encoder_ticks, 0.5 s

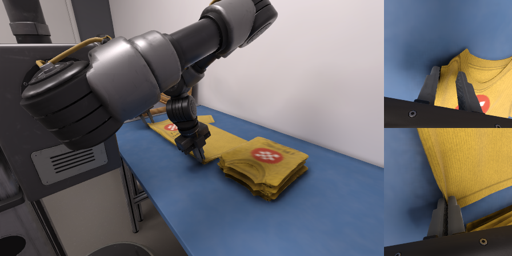R joints 114 7 -126 141 -63 -24 -50, 406 -148 24, 34 -1 -94, 94 -5 34, 3. L joints 112 43 -127 140 -63 -26 87, 431 288 24, 35 -2 -94, 94 -6 35, 27. Torso joints 624. Base. Camera 32 -565 382, 58 71 -40, 77 -64 -2
3342,2126,610,3648,1330,1778,1476,3,3321,2542,601,3645,1331,1752,3034,27,624,0,0,2048

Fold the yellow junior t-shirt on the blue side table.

3368,2147,636,3654,1346,1849,1456,36,3357,2538,608,3651,1318,1832,3052,36,624,0,0,2048
